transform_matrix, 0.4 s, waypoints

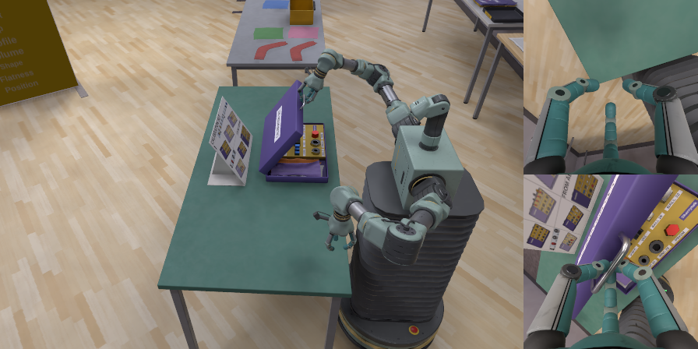R 476 -506 328, 43 0 -90, -90 1 -43, 0, tips 0 -9 145, 5 3 146, -6 3 146. L 358 265 181, 0 0 -100, 17 -99 0, 40, tips 0 28 147, 24 -14 146, -24 -14 147. Base. Camera 536 1224 1354, 7 -75 -66, -100 -6 -4
right matrix: -0.006 -0.903 0.429 0.476 -1.000 0.005 -0.003 -0.506 0.000 -0.429 -0.903 0.328; gripper: 0.000; thumb: 0.000 -0.009 0.145; index: 0.005 0.003 0.146; middle: -0.006 0.003 0.146
left matrix: 0.986 0.169 0.004 0.358 0.169 -0.986 0.004 0.265 0.004 -0.003 -1.000 0.181; gripper: 0.040; thumb: 0.000 0.028 0.147; index: 0.024 -0.014 0.146; middle: -0.024 -0.014 0.147
base: 0.000 0.000 0.000

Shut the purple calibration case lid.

right matrix: -0.006 -0.913 0.408 0.436 -1.000 0.005 -0.003 -0.506 0.000 -0.408 -0.913 0.301; gripper: 0.009; thumb: 0.000 0.003 0.137; index: -0.014 -0.008 0.130; middle: 0.014 -0.009 0.130
left matrix: 0.986 0.169 0.004 0.357 0.169 -0.986 0.004 0.265 0.005 -0.003 -1.000 0.181
